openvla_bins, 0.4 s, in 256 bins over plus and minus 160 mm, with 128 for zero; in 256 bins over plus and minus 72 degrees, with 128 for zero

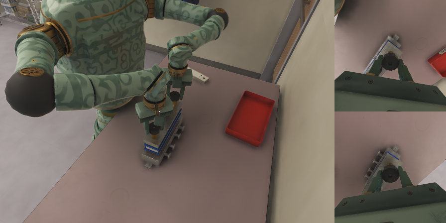R -45 59 741, -5 69 72, -92 25 -31, 42. L 30 -62 862, -5 69 72, 100 4 4, 41. Base. Camera 752, 5 -70 -72

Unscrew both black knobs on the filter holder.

128 128 128 132 70 67 75 127 128 129 132 70 68 2 128 128 128
